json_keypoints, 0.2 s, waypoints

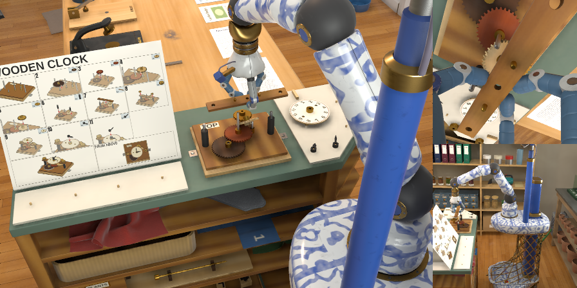R 525 136 1030, 0 -1 -100, 100 -5 0, 25, tips 0 -28 134, 13 11 130, -13 11 130. Base. Camera -460 483 1788, 73 -19 -65, -29 -95 -5
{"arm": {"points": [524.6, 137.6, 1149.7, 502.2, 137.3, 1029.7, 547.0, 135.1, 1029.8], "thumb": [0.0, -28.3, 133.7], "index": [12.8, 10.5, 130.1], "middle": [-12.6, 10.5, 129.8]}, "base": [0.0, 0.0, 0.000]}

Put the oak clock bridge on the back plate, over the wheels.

{"arm": {"points": [511.3, 166.3, 1144.5, 495.7, 166.1, 1024.6, 525.6, 164.7, 1024.4], "thumb": [0.0, -19.0, 129.4], "index": [9.9, 5.2, 127.7], "middle": [-9.6, 5.4, 127.4]}}
